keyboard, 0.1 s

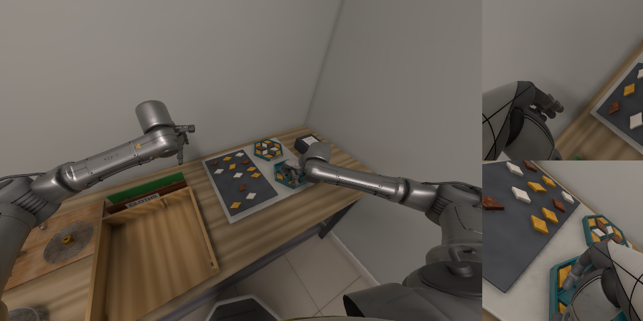R 226 600 485, 8 99 -14, -48 16 86, 20, tips 15 25 122, 17 76 124, 7 47 79, -11 43 71. L -230 418 491, 0 100 0, 18 0 -98, 104, tips 9 10 133, 25 -112 135, 6 -113 135, -11 -113 131. Camera 657, 0 69 72, 100 0 0

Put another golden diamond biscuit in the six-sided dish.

R> a19 r1 s9 i1 q2 j1
